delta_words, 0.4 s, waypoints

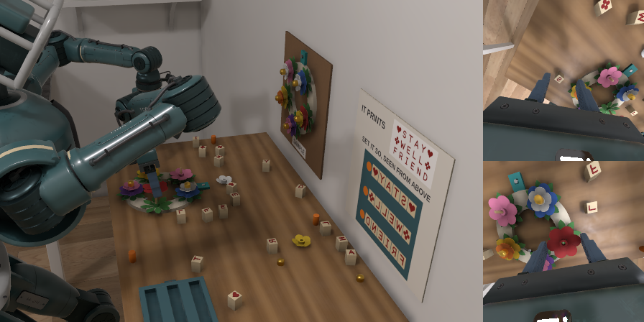R -203 681 1126, 17 98 4, 27 0 -96, 64. L -240 651 1358, 0 100 0, 65 0 -76, 50. Base. Camera 753, 1 48 88, 100 -1 0

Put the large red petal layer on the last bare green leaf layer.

R left 1 down 5 tipaway 0 close 3 L right 0 B500500500
